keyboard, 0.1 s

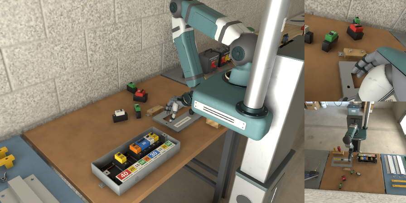R 97 715 1094, -36 93 -7, -21 0 98, 56, tips 15 11 124, 21 82 125, 4 82 125. Base. Camera 1588, 1 50 86, 100 -2 0

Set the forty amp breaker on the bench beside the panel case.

> f2 x1
